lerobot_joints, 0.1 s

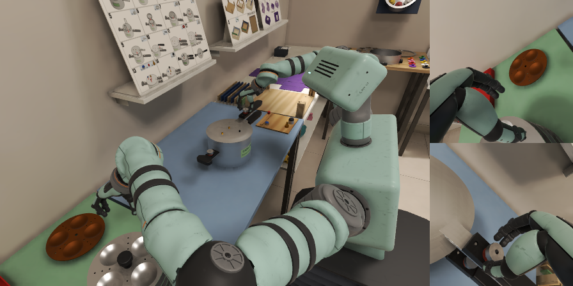R joints 135 98 -117 120 -122 68 -139, 521 -333 173, 1 -1 -100, 99 -12 1, 33, tips 13 17 105, 20 62 105, 6 62 105. L joints 134 97 -111 110 -125 83 -139, 542 383 218, 0 0 -100, -91 -41 0, 59, tips 12 -4 104, 18 -75 105, 3 -76 105. Torso joints 165. Base. Camera 113 610 685, 44 -70 -56, -87 -49 -5
{"right_j1.pos": 135.1, "right_j2.pos": 98.0, "right_j3.pos": -117.5, "right_j4.pos": 119.9, "right_j5.pos": -121.8, "right_j6.pos": 68.0, "right_j7.pos": -138.9, "right_grip.pos": 41, "right_thumb_x.pos": 12.8, "right_thumb_y.pos": 16.7, "right_thumb_z.pos": 104.6, "right_index_x.pos": 19.9, "right_index_y.pos": 61.9, "right_index_z.pos": 105.4, "right_middle_x.pos": 5.6, "right_middle_y.pos": 62.2, "right_middle_z.pos": 105.4, "left_j1.pos": 134.5, "left_j2.pos": 96.5, "left_j3.pos": -111.4, "left_j4.pos": 109.5, "left_j5.pos": -124.6, "left_j6.pos": 83.1, "left_j7.pos": -138.7, "left_grip.pos": 73, "left_thumb_x.pos": 12.5, "left_thumb_y.pos": -3.7, "left_thumb_z.pos": 104.1, "left_index_x.pos": 18.0, "left_index_y.pos": -75.5, "left_index_z.pos": 105.3, "left_middle_x.pos": 3.3, "left_middle_y.pos": -75.6, "left_middle_z.pos": 105.0, "t1.pos": 164.8, "forward.pos": 0.0, "left.pos": 0.0, "turn_left.pos": 0.0}

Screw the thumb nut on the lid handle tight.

{"right_j1.pos": 134.7, "right_j2.pos": 98.2, "right_j3.pos": -117.4, "right_j4.pos": 119.3, "right_j5.pos": -120.8, "right_j6.pos": 67.1, "right_j7.pos": -139.4, "right_grip.pos": 30, "right_thumb_x.pos": 12.8, "right_thumb_y.pos": 21.7, "right_thumb_z.pos": 104.6, "right_index_x.pos": 19.9, "right_index_y.pos": 56.9, "right_index_z.pos": 105.4, "right_middle_x.pos": 5.6, "right_middle_y.pos": 57.2, "right_middle_z.pos": 105.4, "left_j1.pos": 134.4, "left_j2.pos": 96.5, "left_j3.pos": -111.5, "left_j4.pos": 109.5, "left_j5.pos": -124.6, "left_j6.pos": 83.1, "left_j7.pos": -138.7, "left_grip.pos": 74, "left_thumb_x.pos": 12.4, "left_thumb_y.pos": -3.4, "left_thumb_z.pos": 104.1, "left_index_x.pos": 17.9, "left_index_y.pos": -75.6, "left_index_z.pos": 105.3, "left_middle_x.pos": 3.3, "left_middle_y.pos": -75.8, "left_middle_z.pos": 105.0, "t1.pos": 164.9, "forward.pos": -0.1, "left.pos": 0.0, "turn_left.pos": 0.0}
